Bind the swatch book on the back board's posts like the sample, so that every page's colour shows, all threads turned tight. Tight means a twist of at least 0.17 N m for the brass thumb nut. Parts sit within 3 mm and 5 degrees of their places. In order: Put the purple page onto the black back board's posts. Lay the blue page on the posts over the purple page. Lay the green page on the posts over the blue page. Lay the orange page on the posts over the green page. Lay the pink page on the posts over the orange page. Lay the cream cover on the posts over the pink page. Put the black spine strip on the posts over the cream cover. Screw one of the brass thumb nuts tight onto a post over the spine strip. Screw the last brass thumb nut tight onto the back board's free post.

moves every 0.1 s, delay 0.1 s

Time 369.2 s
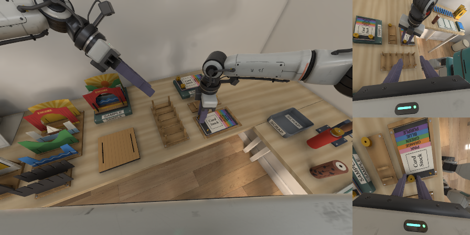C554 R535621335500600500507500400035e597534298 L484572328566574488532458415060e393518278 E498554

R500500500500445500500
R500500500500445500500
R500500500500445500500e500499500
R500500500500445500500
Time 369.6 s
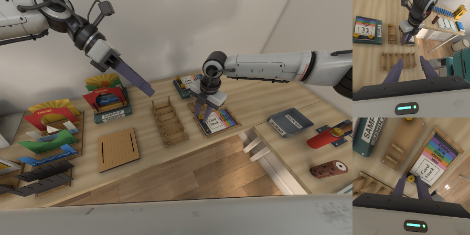C554 R535621335500600500579500439035e597535298 L484572328566574488532458415060e393518278 E498554

R500500500500445500500
R500500500500445500500
R500499500500446500500
R500499500500451500500e500497500
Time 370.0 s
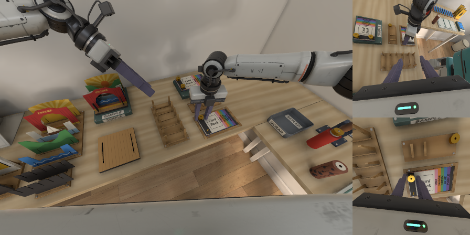C554 R535621335500600500598500518035e597535298 L484572328566574488532458415060e393518278 E498554

R500500500501459500500
R500500500501476500500
R500501500500492499500
hold
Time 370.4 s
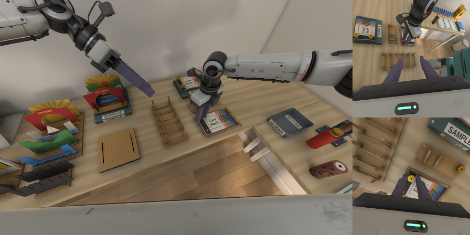C554 R535621335500600501578500562035e597535298 L484572328566574488532458415060e393518278 E498554

R500500500500500500479
hold
hold
hold
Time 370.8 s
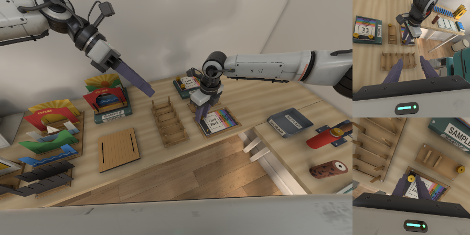C554 R535621336500600500578500562024e597535298 L484572328566574488532458415060e393518278 E498554

hold
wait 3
R500500500500518500500
R500500500500537500500
R500500500500547500500
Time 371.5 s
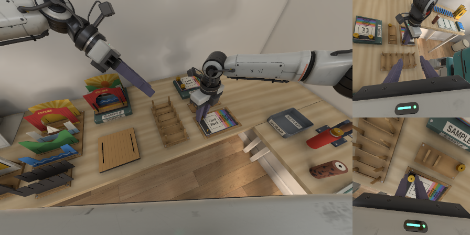C554 R535621336500600500584500554024e597535298 L484572328566574488532458415060e393518278 E498554

R500500500500552500500e499497501
R500500500500554500500
R500500500500554500500
R500500500500555500500
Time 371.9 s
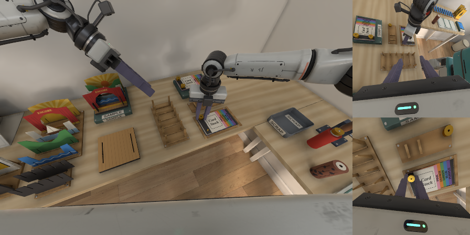C554 R535620336500600501598500480024e597534298 L484572328566574488532458415060e393518278 E498554

R500500500500555500500
R500500500500555501500
R500500500500555501500
R500500500500555500500e499496501
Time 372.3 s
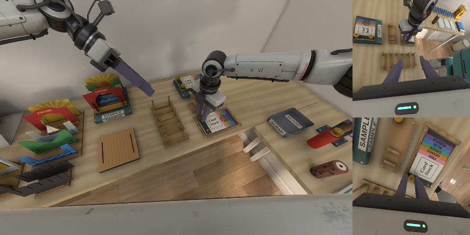C554 R535620336500600500551500414024e597534298 L484572328566574488532458415060e393518278 E498554

R500500500500555500500
R500500500500555500500
R500500500500555500500
R500500500500555500500
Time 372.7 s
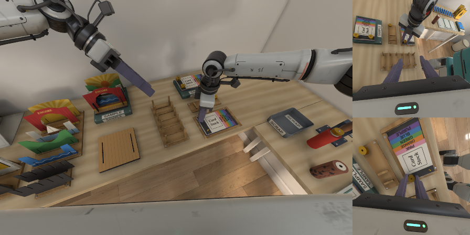C554 R535621336500600500470500404024e596534298 L484572328566574488532458415060e393518278 E498554

R500500500500555500500
R500500500500555500500
R500500499500555500500
R500500499500555500500e499497501
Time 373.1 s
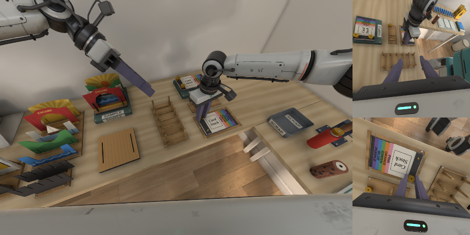C554 R535621336500600500409501458024e597535298 L484572328566574488532458415060e393518278 E498554

R500500500500555500500
R500500500500555500500
R500500500500555500500
R500500500500555500500
